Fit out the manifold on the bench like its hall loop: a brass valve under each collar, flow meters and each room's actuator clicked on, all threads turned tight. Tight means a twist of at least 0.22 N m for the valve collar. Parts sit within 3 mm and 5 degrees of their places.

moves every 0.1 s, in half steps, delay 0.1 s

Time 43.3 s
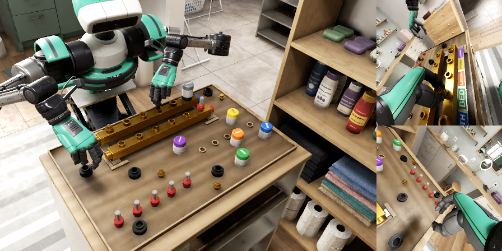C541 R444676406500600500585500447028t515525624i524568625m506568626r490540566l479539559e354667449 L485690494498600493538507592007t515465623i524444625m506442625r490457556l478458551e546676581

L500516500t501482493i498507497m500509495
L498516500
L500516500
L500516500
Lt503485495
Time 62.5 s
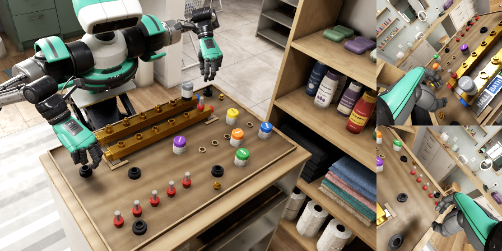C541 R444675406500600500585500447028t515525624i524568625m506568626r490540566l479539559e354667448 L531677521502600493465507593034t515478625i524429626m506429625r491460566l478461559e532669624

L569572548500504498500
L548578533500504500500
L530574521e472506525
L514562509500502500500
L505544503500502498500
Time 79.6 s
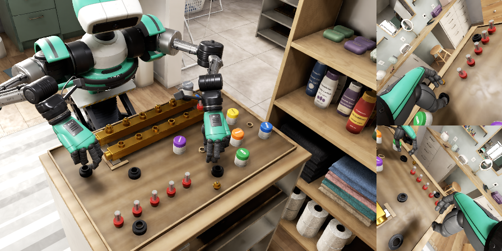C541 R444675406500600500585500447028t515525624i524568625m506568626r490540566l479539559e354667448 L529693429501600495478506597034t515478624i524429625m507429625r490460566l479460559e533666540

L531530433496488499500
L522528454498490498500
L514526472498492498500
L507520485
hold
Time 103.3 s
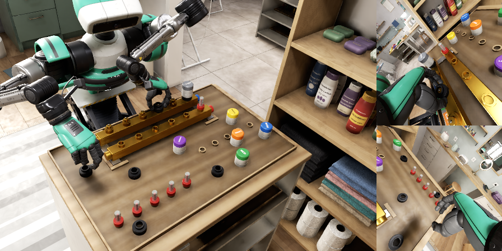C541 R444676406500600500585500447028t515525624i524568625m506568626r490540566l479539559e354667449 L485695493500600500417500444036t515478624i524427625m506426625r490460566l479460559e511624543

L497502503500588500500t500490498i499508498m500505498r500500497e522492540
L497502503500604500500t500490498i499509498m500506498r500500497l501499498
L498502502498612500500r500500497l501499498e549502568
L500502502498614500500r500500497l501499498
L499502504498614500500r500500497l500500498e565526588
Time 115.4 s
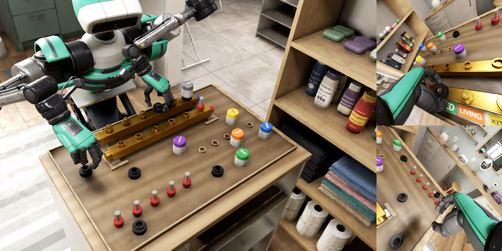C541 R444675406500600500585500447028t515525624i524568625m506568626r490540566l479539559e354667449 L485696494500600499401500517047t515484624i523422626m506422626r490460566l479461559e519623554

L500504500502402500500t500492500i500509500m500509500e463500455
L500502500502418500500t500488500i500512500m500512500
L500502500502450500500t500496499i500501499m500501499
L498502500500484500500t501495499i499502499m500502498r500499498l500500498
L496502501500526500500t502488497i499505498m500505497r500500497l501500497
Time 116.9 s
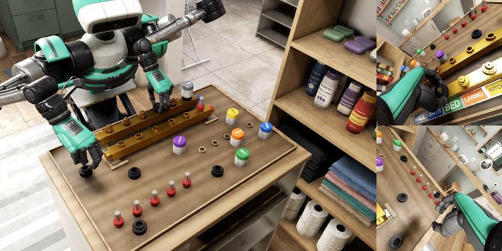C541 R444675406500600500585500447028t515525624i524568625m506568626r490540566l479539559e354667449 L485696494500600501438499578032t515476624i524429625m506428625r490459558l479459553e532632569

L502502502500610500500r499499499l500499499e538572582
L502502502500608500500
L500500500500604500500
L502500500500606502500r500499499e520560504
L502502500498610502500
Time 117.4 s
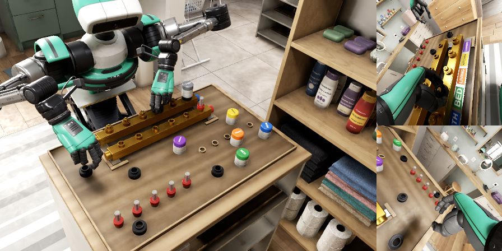C541 R444675406500600500585500447028t515525624i524568625m506568626r490540566l479539559e354667448 L485696494501600501526499597032t515476624i524429625m506428625r490458557l478458551e542649586

L502502500498612502500
L502500498498612500500
L500500498500614500500e500518416
L500502498500614500500
L500502498498614500500e483506398
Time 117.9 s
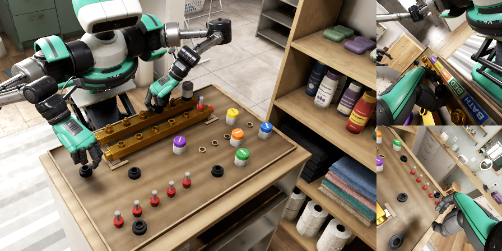C541 R444675406500600500585500447028t515525624i524568625m506568626r490540566l479539559e354667449 L485696494500600500594500535032t516476624i524429625m506428625r490458556l478458551e544660574

L500502498498614498500
L500500498500614498500t499485496r500499500e467494399
L500500498500612498500e459482405
L498502498500602498500
L498500500500588498500t499488497i499507499m500507498e463488435
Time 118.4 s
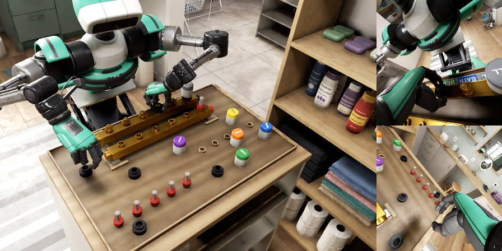C541 R444675406500600500585500447028t515525624i524568625m506568626r490540566l479539559e354667449 L485696494499600499582500443032t516475624i524429625m506428626r490457556l478458551e538661551

L500500500501558496500t499495499i499503500m500503499
L500502500501528496500t500499500i500499500m500499500
Lt500501500i500499500m500499500
Lt500502500i500499500m500499500
Lt500502500i500498500m500498500
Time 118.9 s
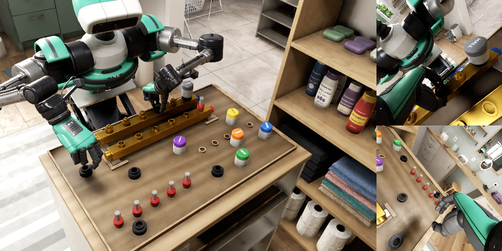C541 R444675406500600500585500447028t515525624i524568625m506568626r490540566l479539559e354667448 L485696493499600500550500414035t516477624i525427625m506427626r490457556l478458551e533660542

Lt500505500i500495500m500495500
Lt499506500r500500503l500500503
Li499498500r500502506l501502505
Lm501500499r500504505l501503506
L500500500500480500500r500502505
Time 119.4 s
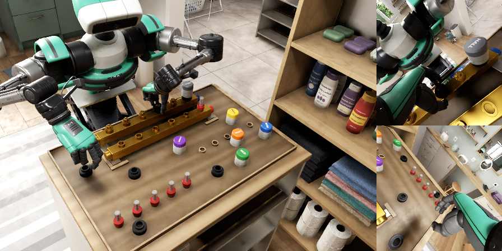C541 R444675406500600500585500447028t515525624i524568625m506568626r490540566l479539559e354667448 L485696493500600500550500414047t515483624i524422625m506422626r490458560l478459555e533660542

L500500500500450500500r500501504l500500502e518492532
L502502502500420500500r500499503l500500502
L501502504500400500500r500500502e536494577
L501502504500390500500
L502500502500388500500r500500501e532490599
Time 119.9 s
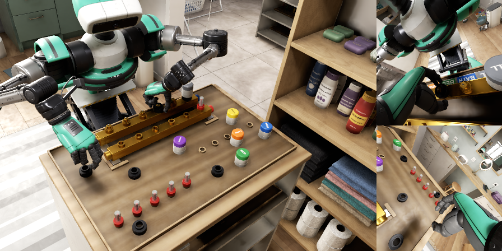C541 R444676406500600500585500447028t515525624i524568625m506568626r490540566l479539559e354667449 L485696494501600500589499455046t515484624i524423625m507422625r490460565l479461559e538660551

L500502502500388502500
L498500502500388502500e516480604
L497500503500388502500
L497500503498388500500
L497502503498390500500
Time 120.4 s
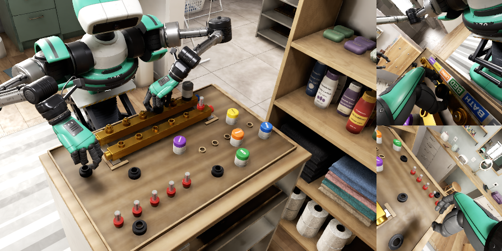C541 R444675406500600500585500447028t515525624i524568625m506568626r490540566l479539559e354667448 L485696494500600501588499548046t515484624i524423625m507422625r490460566l479461559e544657575

L498502502500392500500e489464551
L498502502500394502500
L496500499500396500500
L496502501500396500500e480440481
L497502497500392500500
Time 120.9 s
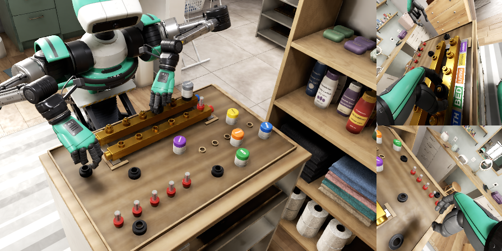C541 R444675406500600500585500447028t515525624i524568625m506568626r490540566l479539559e354666449 L485696494500600501516499599046t515484624i524423625m507422625r490460566l479461559e542649586

L498502498500388500500e461418432
L498502498500386500500
L498502500502386498500e437418404
L498502500502388498500
L498502498502388498500e424442406
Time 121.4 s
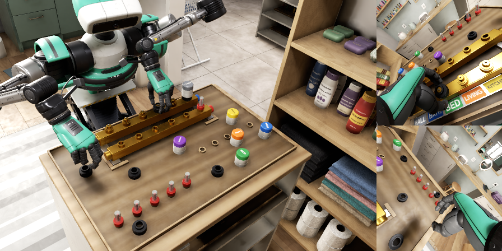C541 R444675406500600500585500447028t515525624i524568625m506568626r490540566l479539559e354667449 L484696494499600500428499570046t515484624i524423625m507422625r490460566l479461559e532631570

L498502498502388500500
L498502500502386500500e433472422
L498502500502386500500
L498502498502394500500t500495500i500505500m500504500
L500502498502408500500t500490500i500511500m500510500
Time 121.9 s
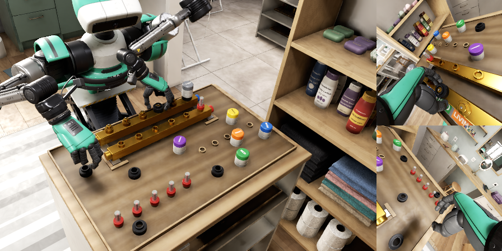C541 R444675406500600500585500447028t515525624i524568625m506568626r490540566l479539559e354666449 L484696493500600499402500480046t515484624i524423625m507422625r490460566l479461559e515622549

L502502500502430500500t500489500i500511500m500511500e478500477
L500502500500462500500t500499500i500500499m500500499
L496502501500500500500t500496499i499501499m499501499r500500498l500500498
L496502501500542500500t501488497i499503499m499504498r500500497l501500497
L498502502500574500500t501488497i499506499
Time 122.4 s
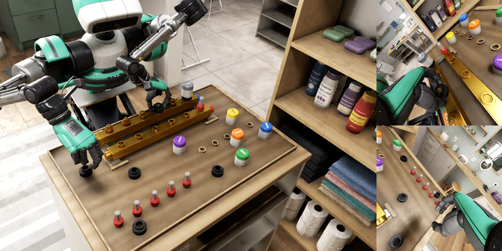C541 R444675406500600500585500447028t515525624i524568625m506568626r490540566l479539559e354666449 L485696493500600500415500447035t515476624i524427625m506426625r490460565l478461558e511623543

L500502502498596502500t500486497i499511498m500510498r500500497l501499498
L499502504498608500500r500500497l501500498e542498562
L499502504500612500500i499511498l500500498
L497502503500612500500t500485496r500500497l500500498e558518582
L500502502500612500500i499509498l500500498
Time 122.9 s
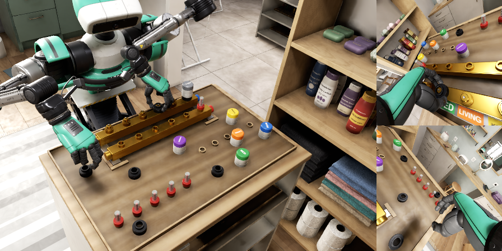C541 R444676406500600500585500447028t515525624i524568625m506568626r490540566l479539559e354667449 L485696494500600500404499530032t516475624i524429625m506428625r490460561l479460554e520624554

L499502504498612500500e571548599
L499502504498612500500t500485496r500499498l500499498
L500502502498612502500e558572601
L502502502500612502500
L502502502500610502500t500485496r499499498l500499499
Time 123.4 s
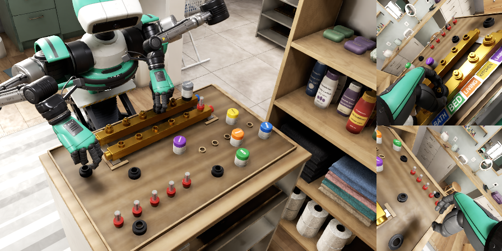C541 R444675406500600500585500447028t515525624i524568625m506568626r490540566l479539559e354667449 L484696494500600501470499595032t515476624i524429625m506428625r491459558l479459552e536637576

L502502500498606500500
L502502500498604502500
L504502499500606502500r500498499
L504502499500610502500
L502502498500612500500
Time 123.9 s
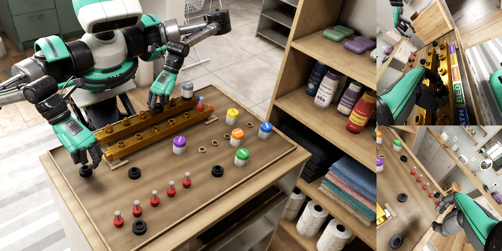C541 R444675406500600500585500447028t515525624i524568625m506568626r490540566l479539559e354667449 L485696494501600501558499582032t516476624i524429625m506428625r490457556l478458551e543653586

L502502498500614500500
L502502498500614500500
L503502497500614502500t498485496e489512401
L501502496502614500500
L500502498502614500500e471500396
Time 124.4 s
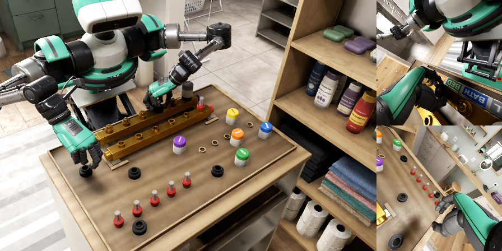C541 R444675406500600500585500447028t515525624i524568625m506568626r490540566l479539559e354667449 L485696494500600499600500499032t517475624i524429625m506428625r490457556l478458551e543660568

L500502498500614498500e463492398
L500502498500610498500t495485496e458484409
L498500498500598498500
L500502500502578498500t496491498i499508499m501505499
L502502502502546498500t502498500i500502500m501500500
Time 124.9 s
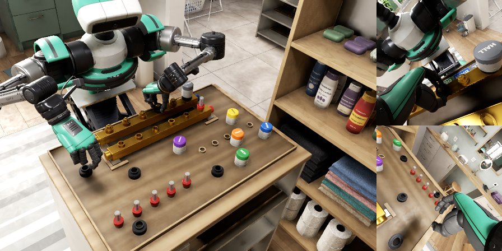C541 R444675406500600500585500447028t515525624i524568625m506568626r490540566l479539559e354666449 L485696493499600499562500421032t516475624i524427626m505429625r490457556l478458551e535660546

L505502503500520498500t504501500i500500499m500498500
L505502503500506498500t504502500i500499500m500497500e497490497
Lt503502500i500498500m500498500e498490500
Lt502502500i500498500m500498500
Lt500505500i500496500m500495500r500501502l500501501
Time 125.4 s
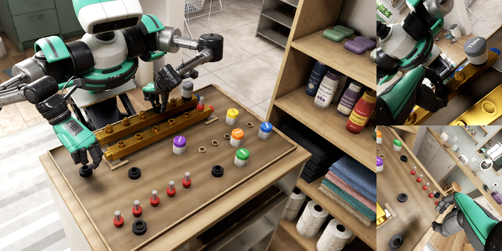C541 R444676406500600500585500447028t515525624i524568625m506568626r490540566l479539559e354667448 L485696493500600500550500413038t519478624i524425626m506426626r490457556l478458551e533660542

Lt498505500i500497500r500504503l501503503
Lt497504500m501498500r500501505l501502505
L500502502500494500500r500501504
L500502502500474500500r500499505l500500502
L500502502500450500500t499501501r500501505l500499503e518494532
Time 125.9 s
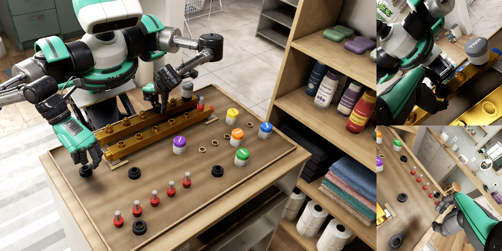C541 R444675406500600500585500447028t515525624i524568625m506568626r490540566l479539559e354667448 L485696493500600500552500415046t516483624i524422626m506422626r490459561l479461556e533660542

L502502502500430500500
L502500502500420500500t499497500i500504500m500504500l500500503e528492559
L500502502500424500500t499491500i500509500m500509500r500500501
L500500502500436502500t500494500i500507500m500506500
L500502502500462502500t501488498i499505499m500505498r500500499l501500500
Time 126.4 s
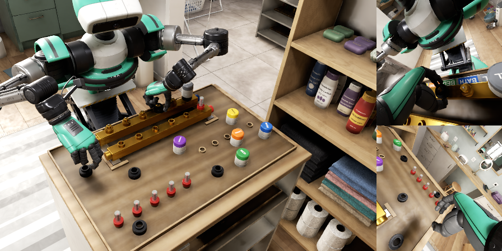C541 R444676406500600500585500447028t515525624i524568625m506568626r490540566l479539559e354667449 L485696494501600500591499459037t515479625i524428626m507427626r490460566l478461559e539659553

Lt502477493i498510497m499511496r500500497l501500498
L500502500500496500500t504464486i498517495m499518493
Lt504465486i498517495m499518493r500500497l501500497
Lt504464485i498519494m499521492r500500497
L498500500500506500500r500500497l500500498
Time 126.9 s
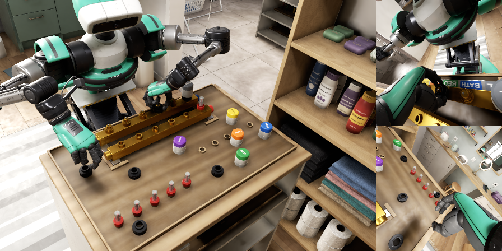C541 R444675406500600500585500447028t515525624i524568625m506568626r490540566l479539559e354667449 L486696494500600500596500471031t515475624i524429625m506428625r490460562l479461556e541660558

L498500498500526500500r500500497l500500498e491492477
L498500498500550500500r500500497l500500498
L498502498500572500500e474492441
L498502498500582500500t499464485r500499498l500499498
L500500500500580500500
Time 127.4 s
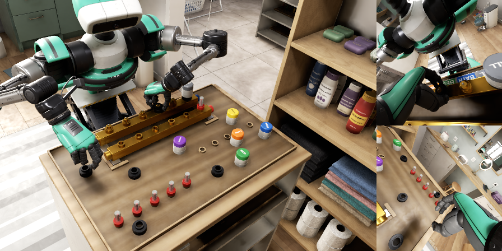C541 R444676406500600500585500447028t515525624i524568625m506568626r490540566l479539559e354667449 L485696494500600500578500438029t523474624i524429625m504431625r491460559l479460553e538660551

L498500500500566500500t492465486i497520495l500499498e473494455
L498502500500538498500t489466486r499499499
L498502500498516498500t487467486l500499499
L500502500t485467486i498520494r499499499
hold
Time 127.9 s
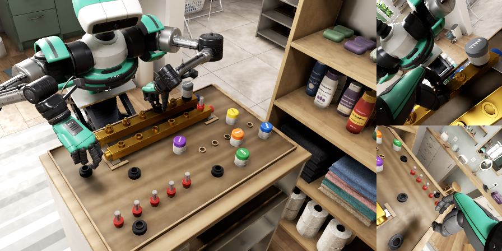C541 R444675406500600500585500447028t515525624i524568625m506568626r490540566l479539559e354667448 L485696494500600500551500414027t527472624i524430625m503431625r490459557l478459551e533659542

Lt486468486i498519494r500499499
Lt494484496i499509498m501509497
L498500500t501500500i499500500m500501500r500501500
Lt500501500i500499500m500499500r500501501
Lt499501500i500498500m500498500
Lt498501500i500498500m500497500
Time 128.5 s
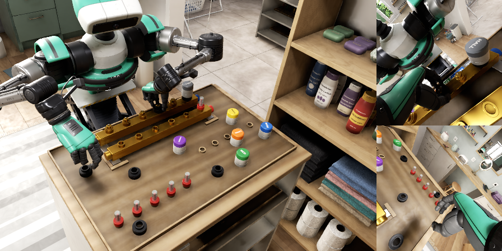C541 R444675406500600500585500447028t515525624i524568625m506568626r490540566l479539559e354667448 L485696493500600500550500414031t528475624i524428626m503429625r490459557l478458551e533659542

Lt498503500i500497500m500497500
Lt493511500i499493500m501491500r500500503l500501501
L500502500t490511500i500495500m502493500r500501504l501502505
Lt491506500i500498500m503497500l500501504
Lm502501500r500501505l500501503
Lt497499500r500500504l500500502
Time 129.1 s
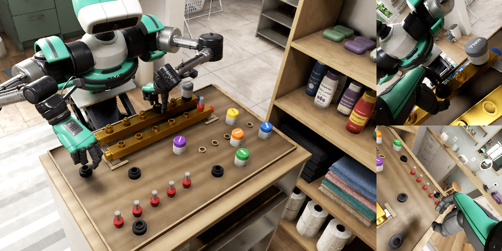C541 R444675406500600500585500447028t515525624i524568625m506568626r490540566l479539559e354667448 L485696493500600500550500413050t518485624i524421626m505420625r490460561l478460555e533659542

Lt498500500m501500500
L500488502t499503500i500497500m501497500r500500502l501500502
L500466500500496500500r500500502
L505456497500488500500l500500502
L510460490500476500500
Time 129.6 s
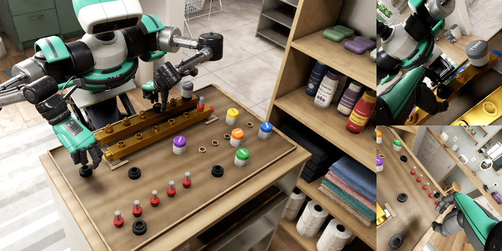C541 R444675406500600500585500447028t515525624i524568625m506568626r490540566l479539559e354667448 L485693493500600500551500414052t515487624i524420626m507420625r490460565l479460558e532658542

L518470481500466500500e501478513
L526480473500460500500e500480508
L530488468500460500500l501501501e500484508
L530492466500460500500
L532494466500460500500
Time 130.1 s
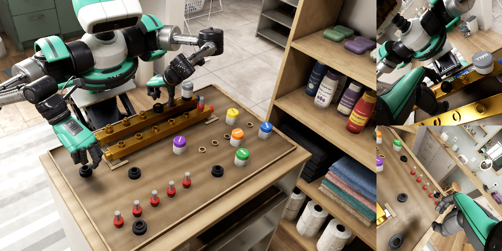C541 R444675406500600500585500447028t515525624i524568625m506568626r490540566l479539559e354667449 L490685488500600500572500431054t515488624i524419626m507419625r490460566l478461559e533655544

L532498466500458500500
L532500466500458500500
L532502466500460500500
L530502464498460500500
L530502464498460500500e500490502
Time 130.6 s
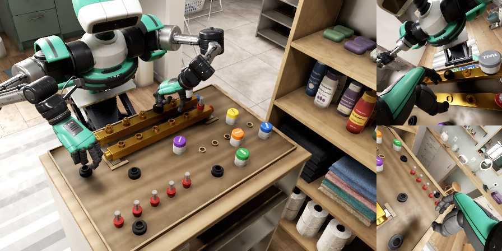C541 R444675406500600500585500447028t515525624i524568625m506568626r490540566l479539559e354667449 L498684479500600501592500461054t515488624i524419626m507419625r490460566l479461560e533655545

L530504466498460500500e501490506
L530504466500460500500e499492504
L530506466500460500500
L530506466500460500500
L530508466498458500500
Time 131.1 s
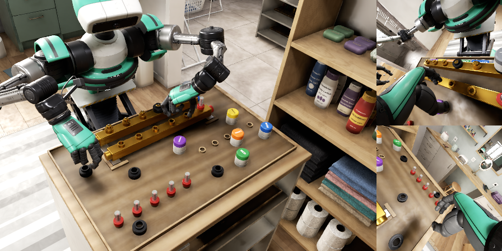C541 R444675406500600500585500447028t515525624i524568625m506568626r490540566l479539559e354666449 L505685470500600501600500495054t515488624i524419626m507419625r490460566l479461560e534654545

L530508466498458500500
L530508466500460500500
L530508466500460500500e498488502
L530508466500460500500e498488502
L530508466498460500500
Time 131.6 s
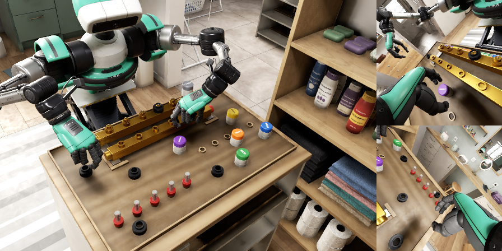C541 R444675406500600500585500447028t515525624i524568625m506568626r490540566l479539559e354666449 L513686461500600501595500530054t515488624i524419626m507419625r490460566l479461560e534655546

L530510466498460500500
L530510466498458498500
L530512466500458498500
L528512463500460500500
L528514463500460500500
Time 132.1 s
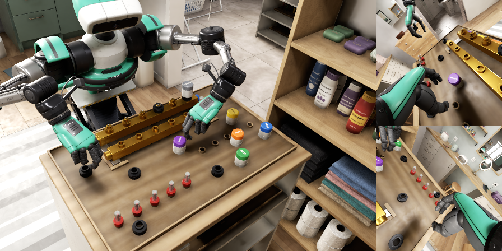C541 R444675406500600500585500447028t515525624i524568625m506568626r490540566l479539559e354667448 L520688452500600501579499562054t515488624i524419626m507419625r490460566l479461560e534654546

L528514465498460500500e495488495
L530514466498460500500
L530512468498460500500
L528516465500458500500
L528518465500458500500
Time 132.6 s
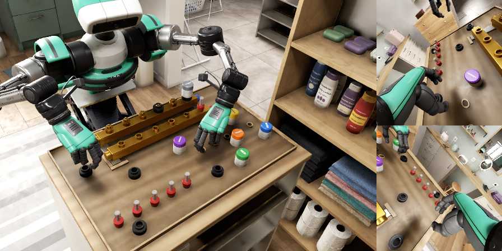C541 R444675406500600500585500447028t515525624i524568625m506568626r490540566l479539559e354667448 L528692443499600501553500585054t515488624i524419626m507419625r490460566l479461560e532654544

L528520465500460500500
L528522467500460498500
L525522471498462498500e487488485
L520522476498466498500e488488489
L514520483498472500500e491490492
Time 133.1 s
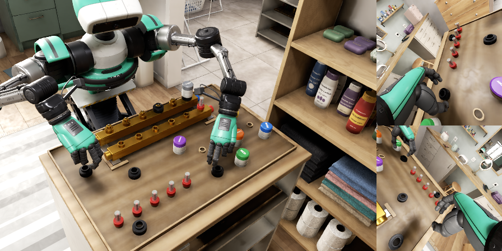C541 R444675406500600500585500447028t515525624i524568625m506568626r490540566l479539559e354667449 L534696434500600501520499598054t515488624i524419626m507419625r490460566l479461560e530653540

L508522490500478500500
L505516495500488500500
hold
hold
hold
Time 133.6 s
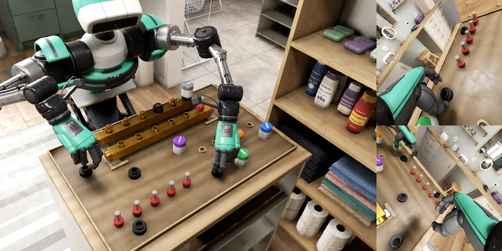C541 R444675406500600500585500447028t515525624i524568625m506568626r490540566l479539559e354667449 L537700431500600500505500600054t515488624i524419626m507419625r490460566l479461560e528653539

hold
L500504500
L502514500500498500500
L504526501
L506536501
L504538501t500497500i500503500m500503500
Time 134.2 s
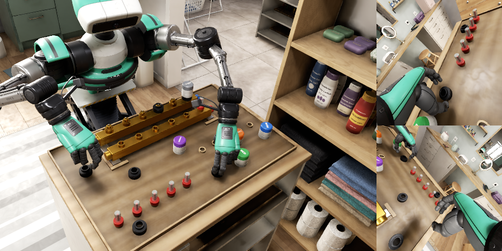C541 R444675406500600500585500447028t515525624i524568625m506568626r490540566l479539559e354666449 L537703431500600500504500600054t515488624i524419626m507419625r490460566l479461560e529654539

L502534500t500491500i500508500m500508500
L500528502t500488500i500512500m500512500
Lt500489500i500513500m500512500
Lt500491500i500506500m500505500
Lt500499499i499501499m500501499
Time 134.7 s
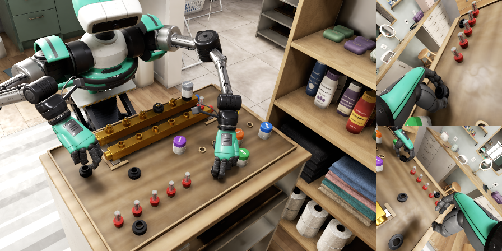C541 R444675406500600500585500447028t515525624i524568625m506568626r490540566l479539559e354667449 L537709431500600500504500600035t515479624i524430626m507430626r490460566l479461560e530657539

L500504500t501491498i499503498m499503498r500500498l500499498
Lt501485496i499507498m499507497r500500497l501500497
Lt501484497i499508499r500500497l501500497
Lt501484497i499509499m500508498r500500497l501500497
Lt501484497i499509498r500500497
